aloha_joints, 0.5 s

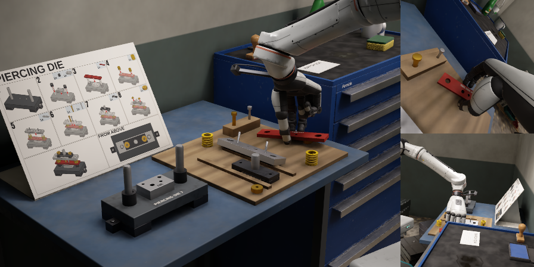R joints -12 14 105 -63 71 70, 616 -14 34, -10 -6 -99, 52 -85 0, 50, tips 21 31 176, 33 102 178, 9 102 178, -14 57 94, -30 56 85. Torso joints 358. Base. Camera -554 966 645, 80 -47 -38, -51 -86 -1
[-0.206, 0.246, 1.831, -1.099, 1.247, 1.224, 0.37, 0.021, 0.031, 0.176, 0.033, 0.102, 0.178, 0.009, 0.102, 0.178, -0.014, 0.057, 0.094, -0.030, 0.056, 0.085, 0.358, 0.000, 0.000, 0.000]

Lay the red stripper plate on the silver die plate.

[-0.206, 0.247, 1.831, -1.098, 1.245, 1.226, 0.29, 0.021, 0.036, 0.176, 0.033, 0.097, 0.178, 0.009, 0.096, 0.178, -0.015, 0.057, 0.094, -0.029, 0.056, 0.085, 0.358, 0.000, 0.000, 0.000]
